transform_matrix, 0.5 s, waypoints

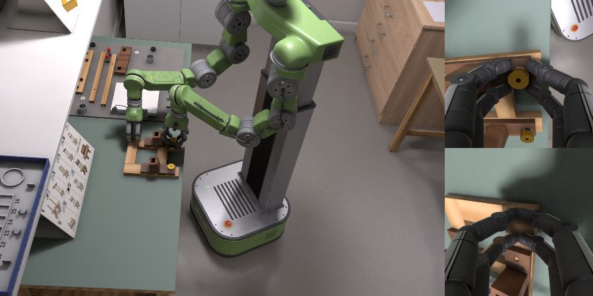R 540 -100 33, 18 37 -91, -40 -82 -41, 0, tips 18 -8 145, 18 5 144, -18 5 144, -18 -8 146. L 395 -21 54, 8 -4 -100, -82 57 -9, 17, tips 18 16 147, 18 -17 147, -18 -17 147, -18 17 147. Base. Camera 945 1208 1579, -36 -55 -76, -89 44 10
right matrix: 0.897 -0.404 0.180 0.540 -0.442 -0.819 0.366 -0.100 0.000 -0.407 -0.913 0.033; gripper: 0.000; thumb: 0.018 -0.008 0.145; index: 0.018 0.005 0.144; middle: -0.018 0.005 0.144; ring: -0.018 -0.008 0.146
left matrix: -0.571 -0.817 0.081 0.395 -0.821 0.570 -0.038 -0.021 -0.015 -0.089 -0.996 0.054; gripper: 0.017; thumb: 0.018 0.016 0.147; index: 0.018 -0.017 0.147; middle: -0.018 -0.017 0.147; ring: -0.018 0.017 0.147
base: 0.000 0.000 0.000

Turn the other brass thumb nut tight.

right matrix: 0.897 -0.406 0.177 0.539 -0.443 -0.819 0.365 -0.100 -0.003 -0.406 -0.914 0.030; thumb: 0.018 -0.005 0.144; index: 0.018 0.005 0.145; middle: -0.018 0.006 0.144; ring: -0.018 -0.003 0.144
left matrix: 0.287 -0.955 0.077 0.396 -0.956 -0.290 -0.036 -0.021 0.057 -0.063 -0.996 0.053; gripper: 0.005; thumb: 0.018 0.009 0.147; index: 0.018 -0.010 0.147; middle: -0.018 -0.010 0.147; ring: -0.018 0.009 0.147
